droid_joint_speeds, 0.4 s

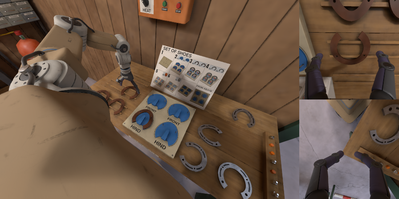R joints 100 50 -116 124 -71 -5 118, 310 -312 97, 0 0 -100, 73 68 0, 27, tips 0 -22 146, 0 21 146. L joints 101 74 -127 84 -63 5 30, 312 565 55, 0 0 -100, -33 95 0, 126, tips 0 79 144, 0 -78 145. Torso joints 533. Base. Head 49 51. Camera 68 59 597, 41 48 -78, 76 -65 0

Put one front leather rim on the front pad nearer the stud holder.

[0.00, 0.00, 0.00, 0.00, 0.00, 0.00, 0.00, 0.79, 0.000, 0.000, 0.000, 0.000, 0.000, 0.000, -0.16, -0.05, -0.01, -0.09, 0.17, 0.02, -0.01, 0.00, 0.000, 0.000, 0.000, 0.000, 0.000, 0.000, 0.000, 0.000, 0.000, 0.000, 0.00, 0.00]
